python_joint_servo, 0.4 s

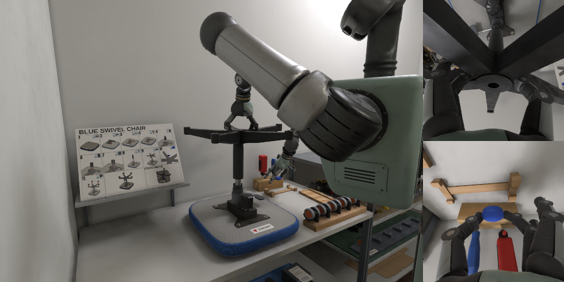R joints 91 70 -114 86 -47 -11 33, 593 -534 112, 38 -12 -92, 30 95 0, 33, tips 0 -27 145, 23 78 145, 0 24 147, -23 77 145. L joints 129 7 -104 92 -63 22 55, 549 -97 437, 27 -23 -93, 61 80 -2, 60, tips 0 42 145, 23 -78 145, 0 -36 147, -23 -87 141. Torso joints 627. Base. Camera -57 690 568, 69 -70 -17, -71 -70 -2
right.servo_j([1.589, 1.215, -1.995, 1.505, -0.819, -0.199, 0.575])
right.gripper.move(0.033)
right.move_thumb(0.000, -0.027, 0.145)
right.move_index(0.023, 0.078, 0.145)
right.move_middle(0.000, 0.024, 0.147)
right.move_ring(-0.023, 0.077, 0.145)
left.servo_j([2.244, 0.115, -1.813, 1.599, -1.108, 0.389, 0.960])
left.gripper.move(0.060)
left.move_thumb(0.000, 0.042, 0.145)
left.move_index(0.023, -0.078, 0.145)
left.move_middle(0.000, -0.036, 0.147)
left.move_ring(-0.023, -0.087, 0.141)
torso.move(0.627)
base.move(0.000, 0.000, 0.000)

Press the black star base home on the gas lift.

right.servo_j([1.586, 1.215, -1.996, 1.506, -0.815, -0.200, 0.575])
right.gripper.move(0.018)
right.move_thumb(0.000, -0.017, 0.142)
right.move_middle(0.000, 0.007, 0.142)
left.servo_j([2.198, 0.125, -1.833, 1.649, -1.074, 0.316, 0.986])
left.gripper.move(0.046)
left.move_thumb(0.000, 0.010, 0.136)
left.move_middle(0.000, 0.011, 0.126)
left.move_ring(-0.023, -0.088, 0.141)
torso.move(0.629)
